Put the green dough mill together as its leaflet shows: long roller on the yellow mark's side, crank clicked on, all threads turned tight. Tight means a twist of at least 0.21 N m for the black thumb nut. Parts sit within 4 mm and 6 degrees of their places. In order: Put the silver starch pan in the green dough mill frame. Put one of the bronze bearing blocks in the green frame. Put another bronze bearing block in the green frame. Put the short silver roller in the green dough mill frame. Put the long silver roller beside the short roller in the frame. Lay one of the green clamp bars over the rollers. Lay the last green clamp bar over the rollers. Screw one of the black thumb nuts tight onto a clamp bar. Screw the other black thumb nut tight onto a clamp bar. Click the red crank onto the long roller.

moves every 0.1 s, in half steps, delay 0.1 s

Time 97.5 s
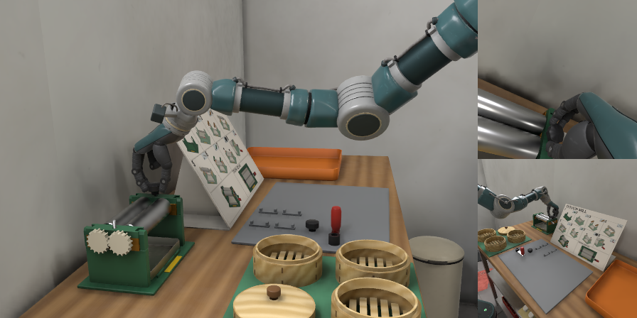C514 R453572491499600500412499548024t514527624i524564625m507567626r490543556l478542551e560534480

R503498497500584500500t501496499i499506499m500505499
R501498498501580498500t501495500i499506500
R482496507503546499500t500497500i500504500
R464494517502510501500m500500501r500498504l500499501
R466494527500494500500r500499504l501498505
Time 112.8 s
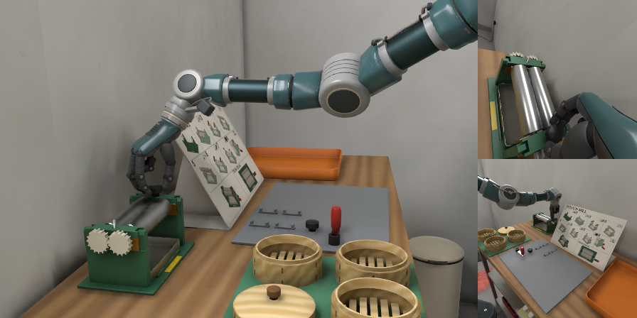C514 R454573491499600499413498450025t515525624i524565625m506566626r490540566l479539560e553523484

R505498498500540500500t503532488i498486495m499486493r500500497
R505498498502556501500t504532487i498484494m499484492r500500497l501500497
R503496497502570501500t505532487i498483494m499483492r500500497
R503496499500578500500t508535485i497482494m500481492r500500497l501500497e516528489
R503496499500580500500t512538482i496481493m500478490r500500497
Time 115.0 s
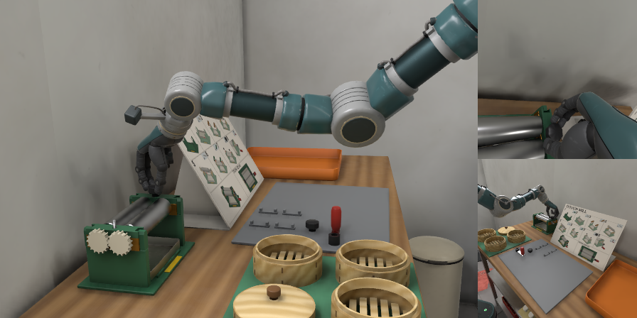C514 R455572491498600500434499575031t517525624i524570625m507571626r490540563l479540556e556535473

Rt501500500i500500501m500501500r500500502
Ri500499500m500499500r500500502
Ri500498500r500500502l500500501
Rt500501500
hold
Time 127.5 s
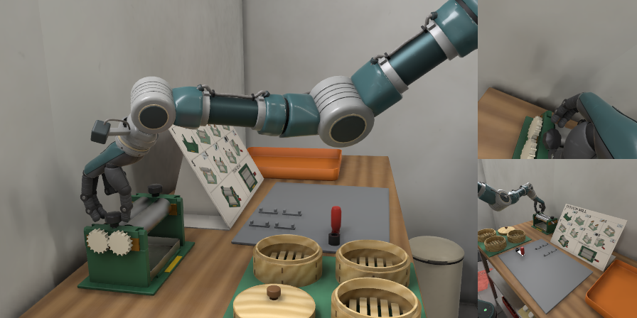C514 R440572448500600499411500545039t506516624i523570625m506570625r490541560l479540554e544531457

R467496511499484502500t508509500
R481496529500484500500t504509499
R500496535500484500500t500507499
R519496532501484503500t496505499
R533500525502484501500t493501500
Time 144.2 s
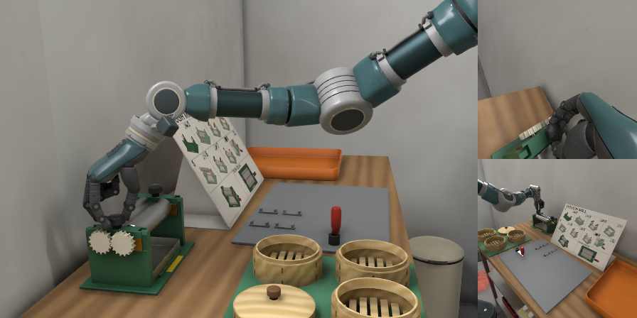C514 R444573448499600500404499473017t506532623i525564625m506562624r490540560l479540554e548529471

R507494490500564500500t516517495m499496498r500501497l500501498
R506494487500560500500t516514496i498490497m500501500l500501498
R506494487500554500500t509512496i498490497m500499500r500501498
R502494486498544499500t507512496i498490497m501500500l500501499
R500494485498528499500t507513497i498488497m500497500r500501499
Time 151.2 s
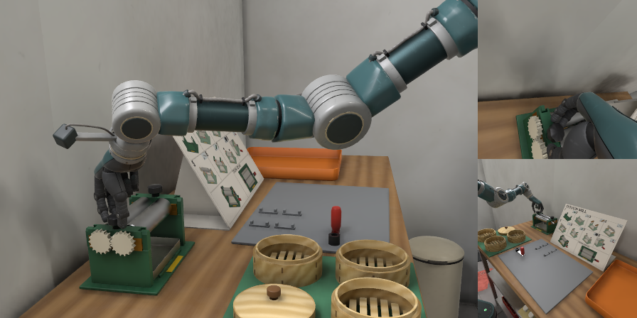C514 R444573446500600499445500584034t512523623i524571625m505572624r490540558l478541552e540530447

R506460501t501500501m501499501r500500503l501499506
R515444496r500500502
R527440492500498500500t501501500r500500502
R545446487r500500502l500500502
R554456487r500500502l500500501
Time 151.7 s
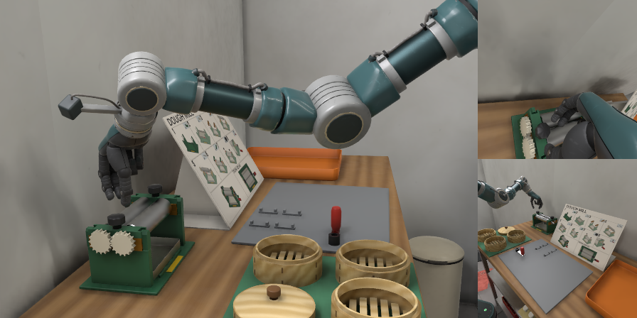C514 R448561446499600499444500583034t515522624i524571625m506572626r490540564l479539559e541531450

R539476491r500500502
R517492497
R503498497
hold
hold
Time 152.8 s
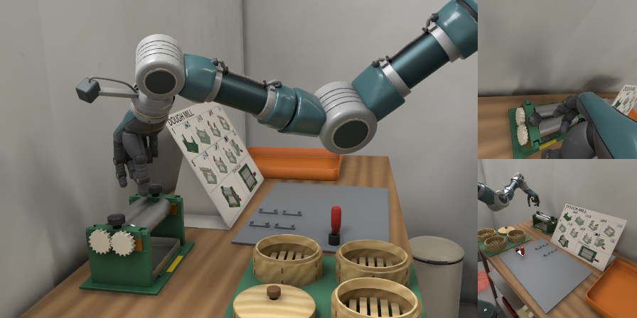C514 R455557444500600499444500583047t515508626i521589628m504552609r490540566l479539560e544534453

Ri495512497m501495477
hold
Rm500499494
hold
R519502506497506507500t500505502i499490502
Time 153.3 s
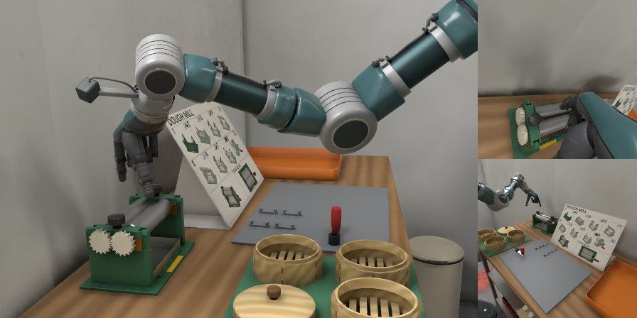C514 R455557444500600499444500583072t515488623i515606624m506543576r490540566l479539560e544534453

R547506518490512517500t500511502i499489502e547536538
R570512529485518524500t500512501i500488501e571552551
R579512533483520528500t500511500i500489500e584554548
R582514532485522528500i500490500e591552541
R582516532488522527500i500490500e596546536
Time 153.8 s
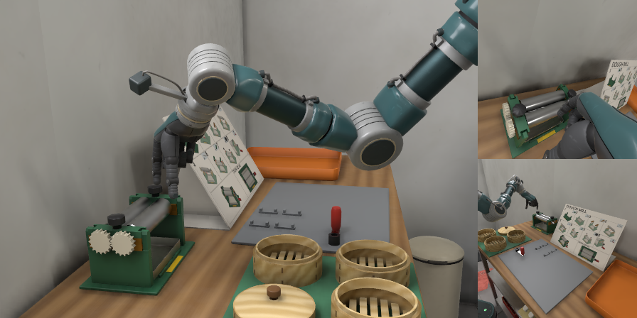C514 R469559451480597489456501590048t515503627i515588626m506543575r490540566l479539560e559544462

R583518530488522527500t500503499i500489500e600542531
R587518532490524528500t500509500i500489500
R590518533492524527500t500511500i500495500
R592518534492524527500t500509500i500496500
R592520534495526526500t500509500e622516506
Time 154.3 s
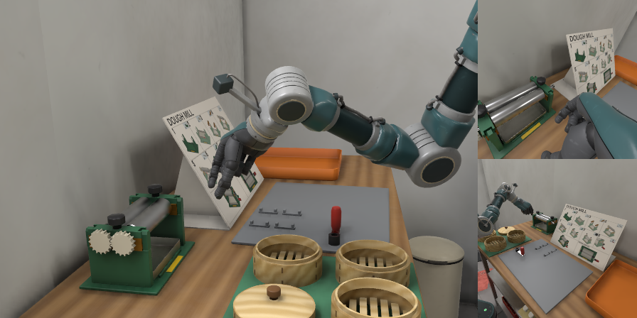C514 R491564460453587487477502597031t515513625i515575626m506543575r490540566l479539560e588555469

R596522536495526526500t500503500i500492499m500500499e626508503
R598522537498526525500t501517497i502480495m500500497r500501498l500500498e630500494
R602522536500528524500t500503500i500501500m500501500r500501500l501500500e630492483
R602522536500530524500m500500501r500500501l500500501e626484477
R602522536501530522500l500500501e620476477
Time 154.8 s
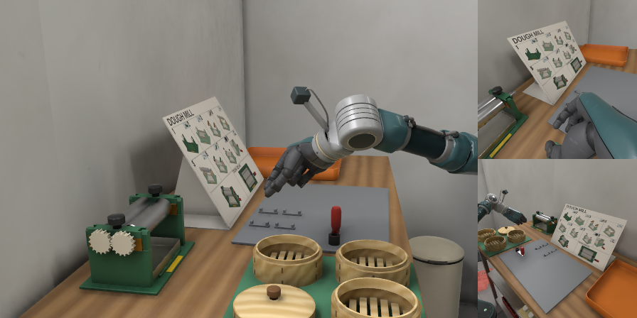C514 R516569471431573499501502600015t515525624i516565625m506544573r490541565l479539559e622557468

R600524536503528519500t500498500e604462498
R598526537503528517500e589450517
R590538533502530514500e571458507
R579556529503534512500e553480475
R559572520504532511500e529502454
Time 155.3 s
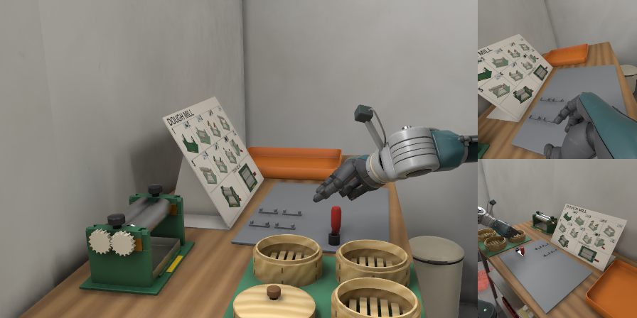C514 R542577482423561521528503596021t515521624i515572626m506543574r490540566l478539560e649547468

R534578508503524508500e504514456
R513560501501514503500
R503528499500506500500
hold
hold
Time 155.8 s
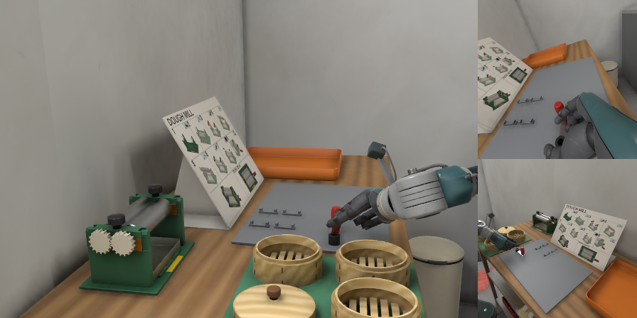C514 R548591485425557534543503590021t515521624i515572626m506543574r490540566l478539560e652548459

hold
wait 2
R496500498
hold
hold
R499500497
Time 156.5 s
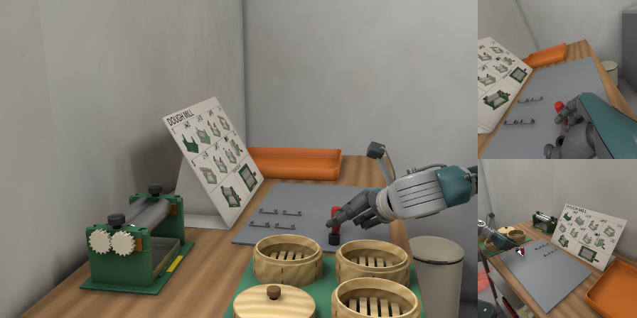C514 R548591485425557534543503590021t515521624i515572626m506543574r490540566l478539560e652549459

hold
R499504497
R501518498
R503532499
R503536497
R502532496t500503500i500497500e491506500
R499526497t501508499i501493499r500500499e490506502
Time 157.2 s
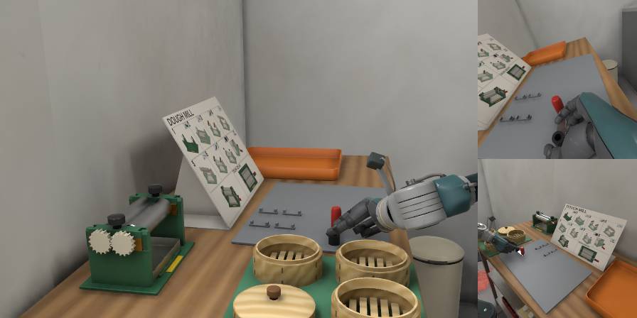C514 R548597485425557534543503590021t515521624i515572626m506543574r490540566l478539560e651549457

R500518500t500503500i500497500r500500499e491504500
R501510498t500504500i500495500r499500500e496502498
Rt499503500r500500501e496502500
R501504498500502500500t500504500i500495500
Rt500504500i499500500
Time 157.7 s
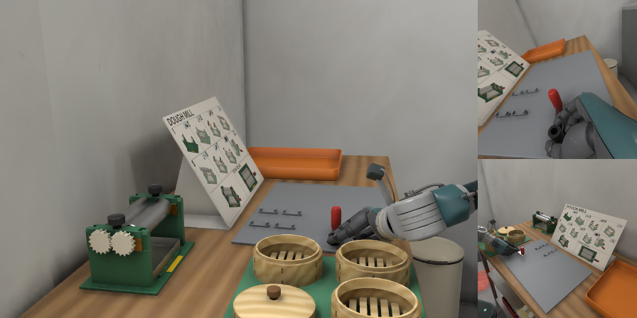C514 R548601485425557534543503590012t515528624i515567626m506543574r490540566l479539559e650550457

Rt500504500
Rt500504499i500493498r500500499
Rt501513496i502482495m500500498r500500497l500500498
Rt502523491i504473490m500500497
R499500497t503526489i505472488m500500497r500500497l501500497
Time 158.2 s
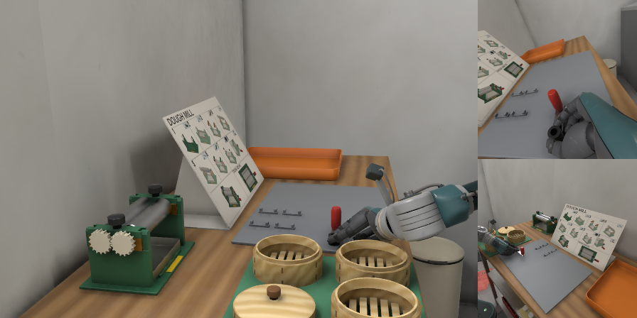C514 R548601485425557534544503590008t515531624i515564625m506543573r490540565l479539558e650550457

R500482496t503527489m500500497r500500497
R497460497497500503500i505473489m500500497r500500497l500500498
R491444500485504504500t502523492i504475490m500500497r500500497l500500498e506492511
R483440503473508506500t503525490i504472488m500500497r500500497l500500498e498496514
R480442506468508508500m500500497l500501498e492500512
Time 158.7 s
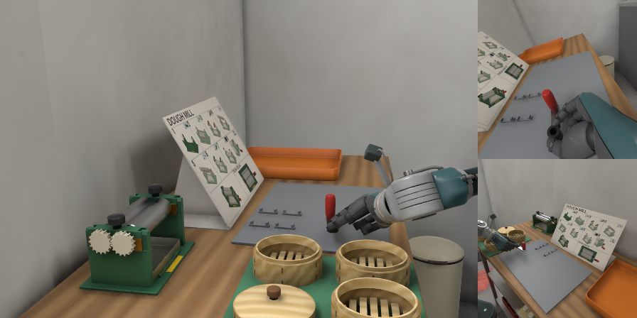C514 R547592485425558531545511588005t514533623i522563626m506543568r490540560l479539555e651549458

R478446506467508510500t507525490m500500497r500501497l500501498e489504510
R476448505467510510500t508525490m500500497l500501498e480508511
R473452506467510510500
R469462506465508509500t505525490i503473488m500501498r499501499l500501499
R464470506465508509500
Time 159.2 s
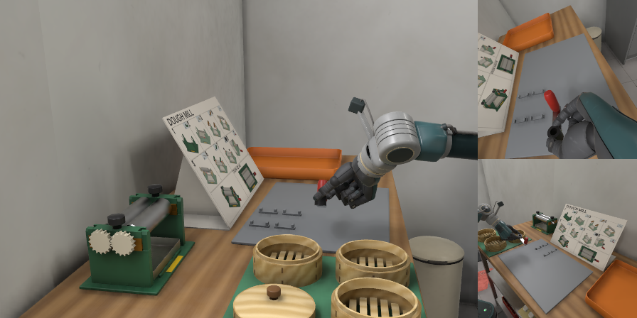C514 R540579487422559519550541576006t516532624i517563625m507543564r491541557l479541552e647551460

R457476507467510510500e447520511
R452484509467510510500i500473488m500501500r500502499
R452488509466508507500
R452488509466508507500t506524490
R452488509465510509500
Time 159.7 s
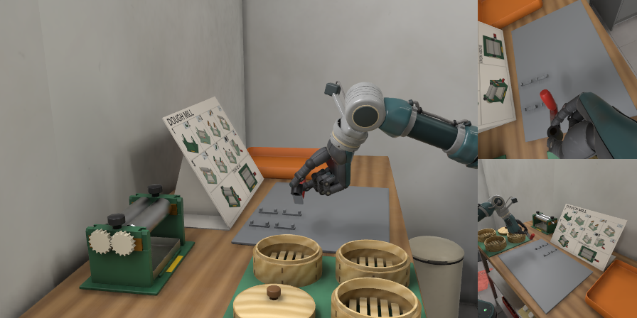C514 R528574489418557506551567554007t515532624i519563626m506545563r490543556l478541551e633556462

R452488509465510509500e438512507
R452488509467508510500e437508509
R452490509467508510500e437508505
R452490509465510509500t505526490e436506502
R452490509465510509500
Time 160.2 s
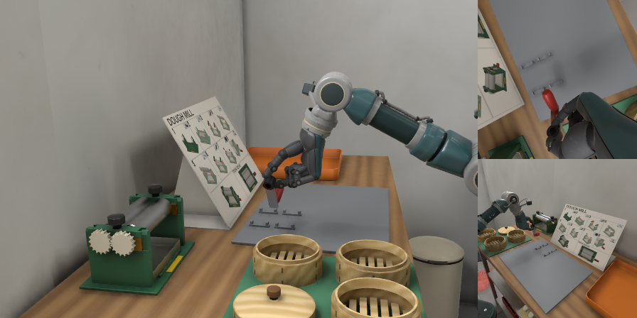C514 R514571491414550496548584525007t517532623i519563626m506545563r490543556l478541551e616560463

R452488509467508510500
R452490509467508510500
R442498512470508509500
R431506513475508507500
R428516514483504503500
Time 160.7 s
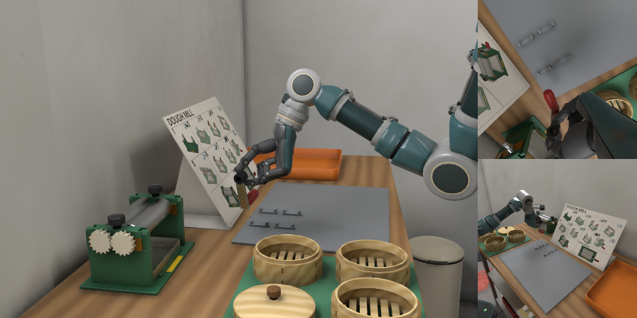C514 R499569494409541488541591495007t518532624i519563626m506545563r490543556l478541551e598560462

R430524515493502501500e444482517
R434526517e450480519
R436526515
R443526516
R449524521
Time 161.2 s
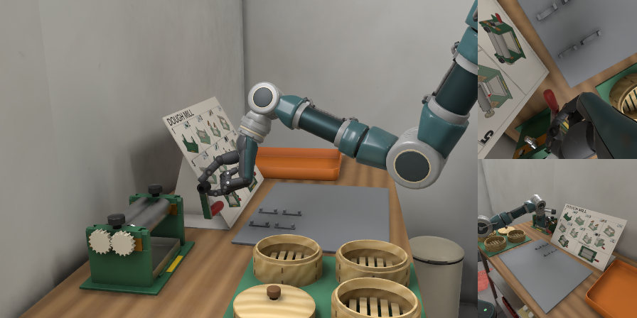C514 R479576499409539487541591489007t518532624i519563626m506545563r490543556l478541551e582555465

R459520523
R468516527
R473512521
R474510515
R474508510
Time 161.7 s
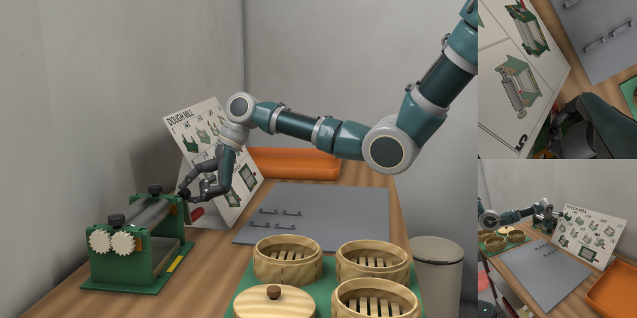C514 R468581505409539488541591489007t518532624i519563626m506545563r490543556l478541551e572549469

R475504507
R488502501
hold
hold
R503496499t505525490
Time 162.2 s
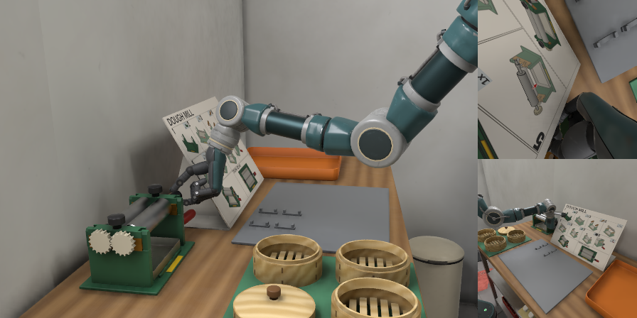C514 R464583507409539488541591490007t518532624i519563626m506545563r490543556l478541551e567546470

hold
hold
R503492497499494497500
R504488495497490497500
R504492495497490497500
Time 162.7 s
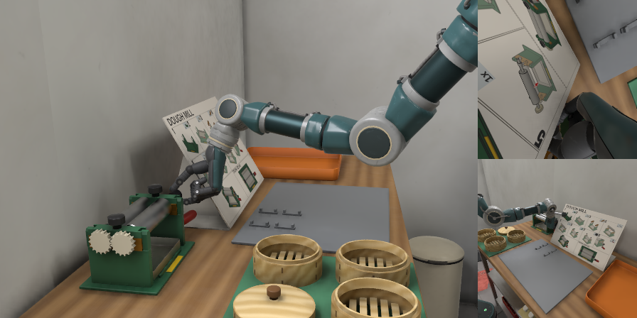C514 R464582507410540485542590490007t520532624i519563626m506545563r490543556l478541551e567545470

R503498493
hold
R502496496499498502500
hold
R504498500500500500500t502526490i502472487
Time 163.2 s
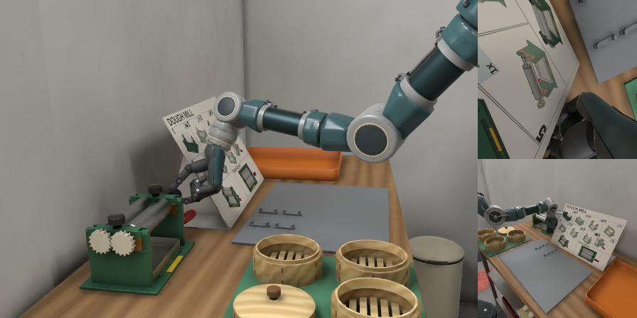C514 R464582505411541481543590491007t520532624i519563626m506545563r490543556l478541551e566544471

R504498500
R505498498505498498500
R505496498508494497500t500525490i505474489
R504498495504490500500
R501498494498488504500
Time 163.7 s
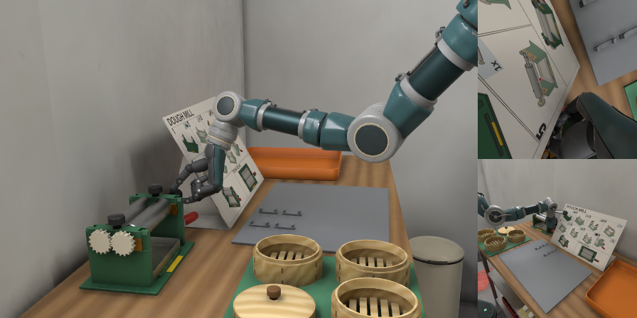C514 R464582506412543480545589495007t521532624i515563625m507545563r490543556l478541551e566544472

R498500490495486507500t499525491
R498500490495484511500
R500500491
R502498495t499524491
hold
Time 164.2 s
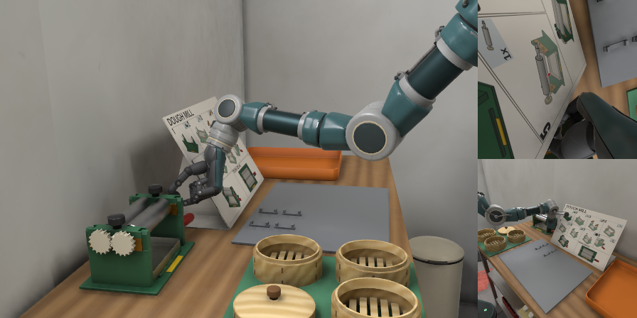C514 R463582504412537469540592497007t519532624i515563625m507545563r490543556l478541551e565543473

Rt499523491i505475489
R503498497501498503500
R501498492508492508500t498522492i505475490
R500500489511486514500t498523491i505474489
R499502487510484522500
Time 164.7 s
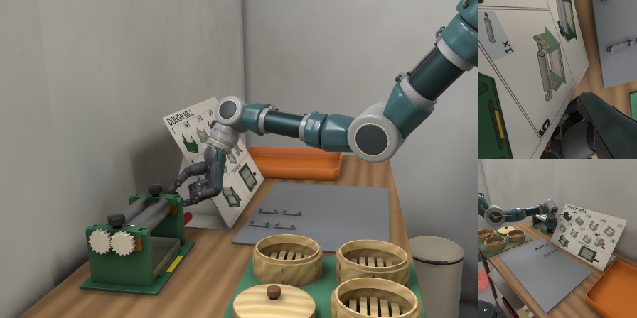C514 R463582503412535467536593502007t518532624i517563626m507545563r490543556l478541551e566544472

R501502487505486524500
R501500487502490521500
R499500487501492513500t499525490i505472488
R499500487501494507500
R501498487
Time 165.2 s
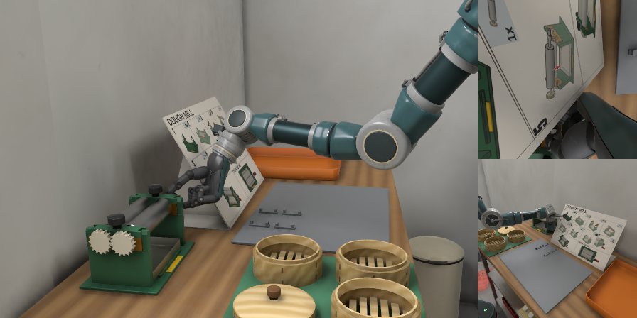C514 R462582501411521460520598508007t519532624i516563625m507545563r490543556l478541551e570547471

hold
Rt496524490
R500498489500502500500
R501500487502510501500
R500500485504518502500
R502498490504514502500
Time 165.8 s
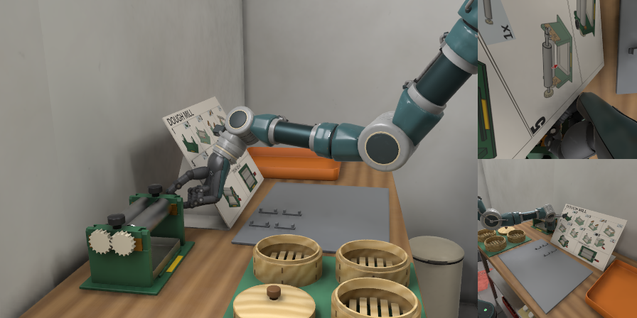C514 R462582501410521462520598508007t519532624i517563626m507545563r490543556l478541551e571548469

R503498499t495525490
R504500506
R504498511
hold
hold
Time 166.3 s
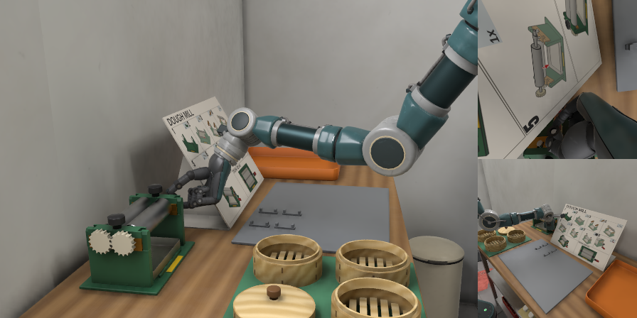C514 R462582501408521468519598508007t517532624i517563626m507545563r490543556l478541551e572550468

R503500503
hold
Rt498524491
hold
R504498502500500496500
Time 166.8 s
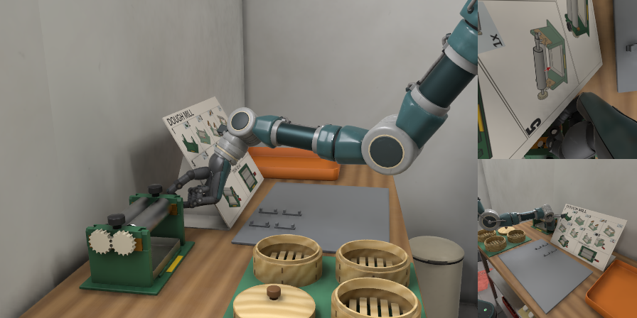C514 R462582502408521468519598508007t516532624i517563626m507545563r490543556l478541551e572549468

R505498504498500490500
R504496506498500486500
R504496506498500484500t499523491i503473488
R505496504499502487500
Ri502475489
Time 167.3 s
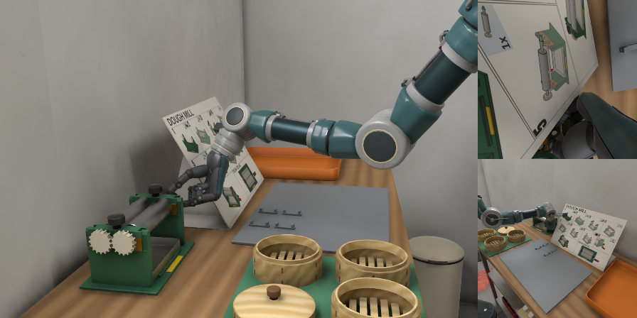C514 R462582503410528467528596505007t514531624i518562626m507545563r490543556l478541551e569547471

R507502499502500496500t506522492i499488494
Rt507519494i499499501
Rt507517494i500500501
R504508495t507513497i499503503
R501508494501504498500t506510498i499506503
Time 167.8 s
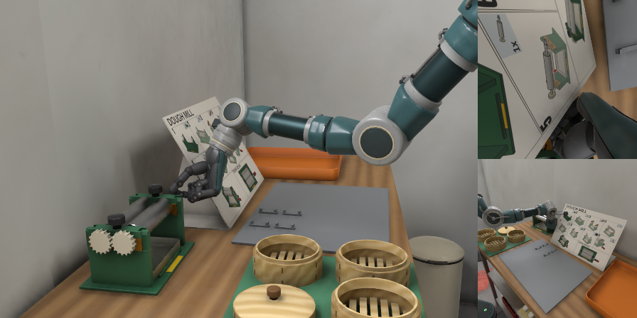C514 R462581504410530468530595506000t510536623i519542618m507545563r490543556l478541551e568546472

R499508493501506498500t506507499i498508504
R497508492499506497500t506505499i498510504
R499508493499504497500t505504499i498511505m500499502r500500501l500500501
R501506492t504503500i498511505m500499503r500499503l501499502
Rt503502500i498510504m500499504r500499504l501499503
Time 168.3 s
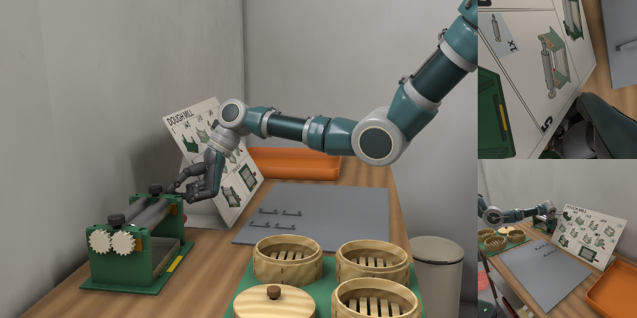C514 R461582504409531472531595504000t512535624i518545620m507545563r490543556l478541551e567546471

R504502491500500500500m500500504l501499503
Ri499507502m500500504r500499503l500499503
Rr500499503
Rt500501500m500500502l500500502
R509502491m500500502r500500502
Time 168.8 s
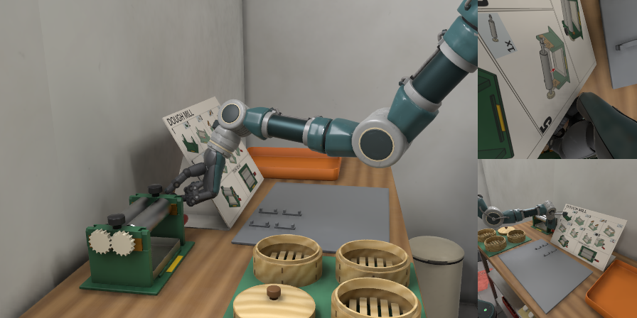C514 R461582504409531473531595504000t515535624i517551623m507544570r490541562l478540556e568546470

R511502490i499506503
Rl501500501
Rm500500501
Rr500499501
hold
R503500493498506499500e503500503
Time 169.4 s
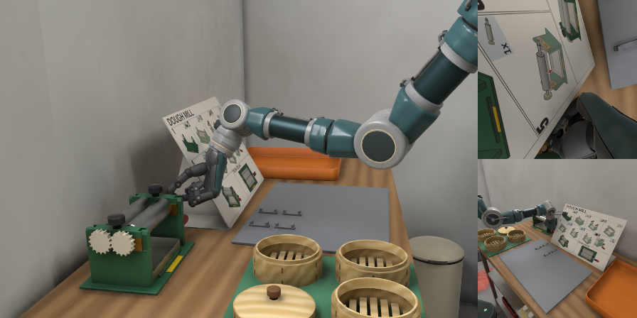C514 R462582504409531473531595504000t515534625i517552624m507544572r490540564l479540558e569547470

R504498495498520499500e508508492
R513498495500528500500
R526500490500528500500t500502499i499501500
R536502488500526500500t500502500
R541502487500526500500t499498500i499505500m500500502r500500502l500500501
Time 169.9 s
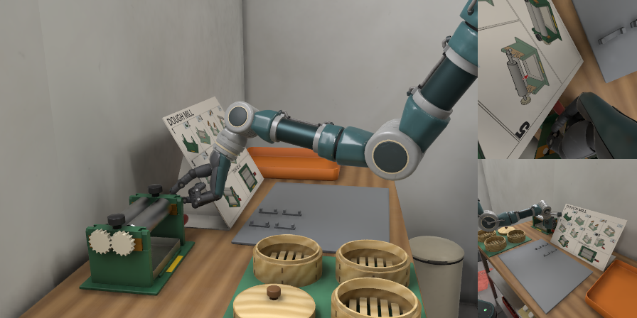C514 R465582503405531491531595498000t516535624i516555625m507544572r490540564l479540558e573551466

R533500490500520500500
R518498495
Ri500501500l500499501
hold
hold
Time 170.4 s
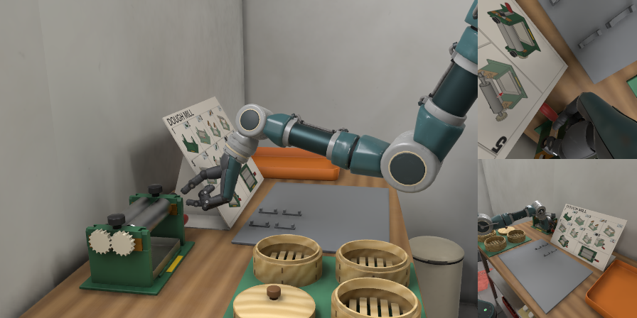C514 R470582502405531502531595494004t515533624i516560625m507544574r490540566l479539559e578555461

hold
hold
R505496498
hold
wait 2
R500512500498500490500
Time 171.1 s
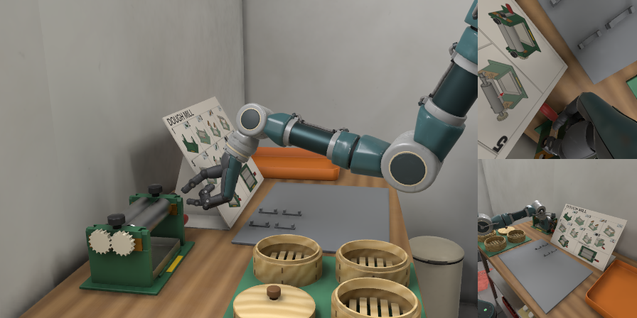C514 R471582503405531502531595494004t515533624i516560625m507544574r490540566l479539560e578556461

R497526501496500481500
R495532502496500479500
R496532500496500479500
R495526502496500481500
R490520502496500485500
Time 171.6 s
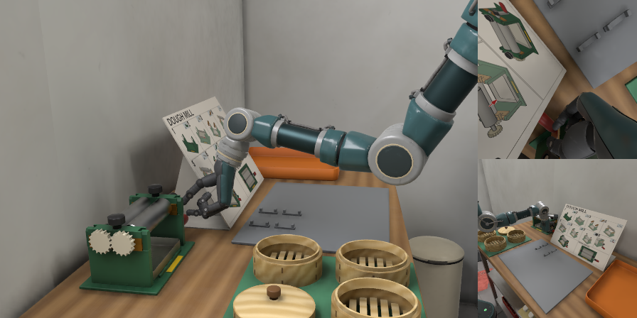C514 R469589503411545500545589491004t515533624i516560625m507544574r490540566l479539560e572552463

R490510502
R488504501
R488500501501500498500
R488498501
hold
